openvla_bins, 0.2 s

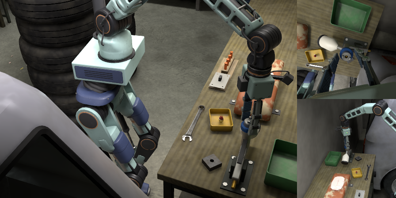R 310 70 1058, 4 80 60, 9 60 -80, 57. Base. Camera 899, -4 -79 -61

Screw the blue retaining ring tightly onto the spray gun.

128 128 128 125 61 77 105 128 128 128
